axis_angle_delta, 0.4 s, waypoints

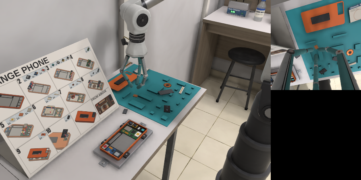R 504 -54 64, 0 0 -100, -72 -69 0, 19, tips 0 -16 199, 14 8 199, -14 8 199. Base. Camera 50 680 626, 43 -70 -56, -84 -54 3

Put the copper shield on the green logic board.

position: 0.0 0.0 -5.0; rotation: -0.73 -0.60 -0.33 0.1; gripper: 1.9; thumb: 0.0 0.0 0.0; index: 0.0 0.0 0.0; middle: 0.0 0.0 0.0
base: 0.0 0.0 0.0
